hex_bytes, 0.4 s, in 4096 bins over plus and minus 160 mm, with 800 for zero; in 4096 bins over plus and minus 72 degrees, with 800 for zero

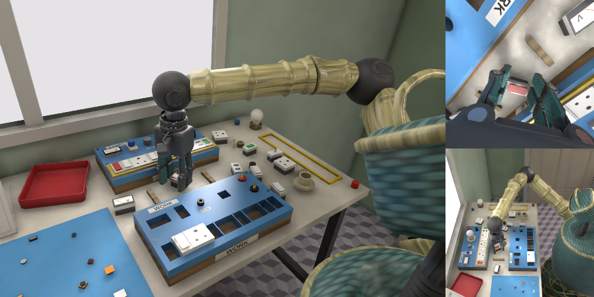R -94 471 624, 0 100 0, -88 0 47, 43. Camera 509, 3 52 85, 100 -5 0

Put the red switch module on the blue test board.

85B7D169D80280181CB0D
